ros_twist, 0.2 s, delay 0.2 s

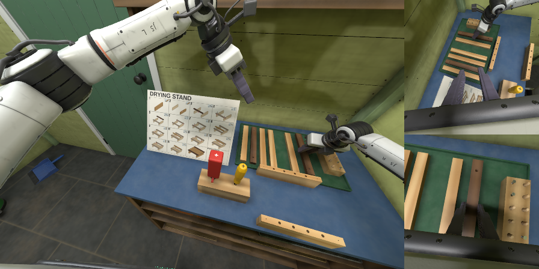R 606 -458 832, 43 -8 -90, -18 -98 0, 27. L 555 -100 1142, 14 -57 -81, -97 -25 0, 32. Base. Head 5 45. Camera 152 7 1358, 70 6 -71, 9 -100 0

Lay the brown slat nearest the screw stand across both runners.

right_twist: {linear: {x: -0.118, y: 0.025, z: 0.140}, angular: {x: 0.00, y: 0.00, z: 0.00}}
right_gripper: {position: 0.000}
left_twist: {linear: {x: 0.000, y: 0.000, z: 0.000}, angular: {x: 0.00, y: 0.00, z: 0.00}}
left_gripper: {position: 0.032}
cmd_vel: {linear: {x: 0.000, y: 0.000}, angular: {z: 0.00}}
head: {pan: 0.00, tilt: 0.00}
